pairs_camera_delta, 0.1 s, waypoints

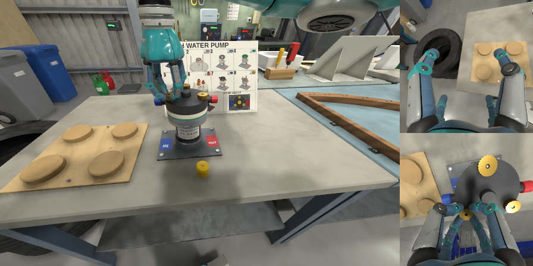R -74 -93 322, 0 77 63, 66 48 -59, 18, tips 0 -16 122, 16 0 122, 0 16 122, -16 0 122. L -433 -62 130, -32 15 94, 67 -66 33, 122, tips 0 68 123, 68 0 123, 0 -67 124, -68 0 123. Base. Head -23 39. Camera 319, 0 -78 -63

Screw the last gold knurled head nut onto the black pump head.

R: position x=+1 y=+1 z=+0 rotation rx=-0.1 ry=+21.3 rz=+17.3 grip=-14 thumb thumb_x=+0 thumb_y=+13 thumb_z=-7 index index_x=-19 index_y=+1 index_z=-11 middle middle_x=+0 middle_y=-19 middle_z=-10 ring ring_x=+17 ring_y=+2 ring_z=-9 | L: position x=+0 y=+0 z=+0 rotation rx=-0.2 ry=+0.0 rz=-0.1 grip=+1 thumb thumb_x=+0 thumb_y=+0 thumb_z=+0 index index_x=+0 index_y=+0 index_z=+0 middle middle_x=+0 middle_y=+1 middle_z=+0 ring ring_x=+2 ring_y=+0 ring_z=+1 | head pan=-0.4 tilt=-0.1
